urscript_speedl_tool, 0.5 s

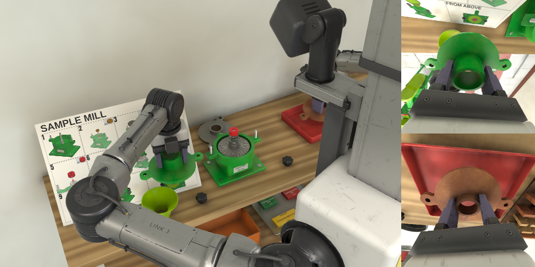R 374 954 1285, 0 100 0, 72 0 69, 44. L -118 823 899, 0 100 0, 96 0 27, 57. Base. Camera 1026, -3 64 77, 100 5 0

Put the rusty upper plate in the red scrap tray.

speedl(in_tool([0.002, -0.001, 0.028, 0.00, 0.00, 0.00]), a=5) # right
rq_move(162) # right
speedl(in_tool([0.000, 0.000, 0.000, 0.00, 0.00, 0.00]), a=5) # left
rq_move(128) # left
set_base([0.000, 0.000, 0.000])
